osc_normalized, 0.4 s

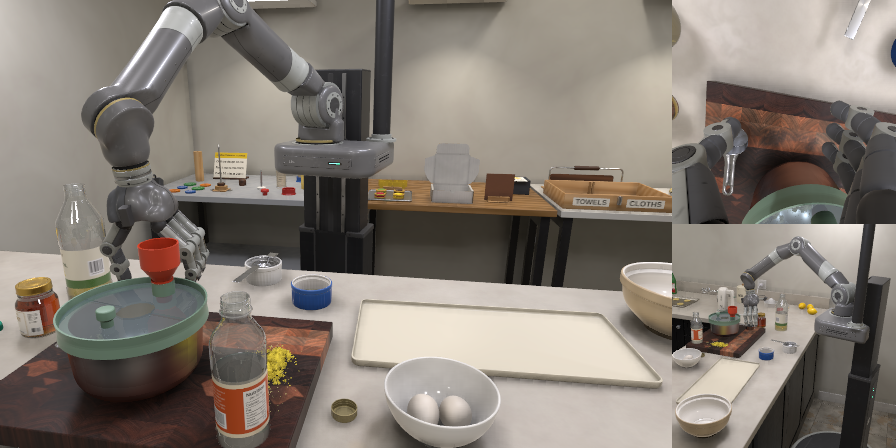R 662 -69 126, -16 2 -99, -32 95 7, 110, tips 0 -68 176, 30 65 178, 0 66 178, -30 65 178. Base. Camera 1283 506 445, -90 -33 -28, -35 94 0

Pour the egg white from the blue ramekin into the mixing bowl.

[-0.405, 0.397, -0.022, 0.042, 0.132, -0.603, -0.46, 0.000, 0.000, 0.000, 0.000, 0.000, 0.000, 0.000, 0.000, 0.000, 0.000, 0.000, 0.000, 0.000, 0.000, 0.000]
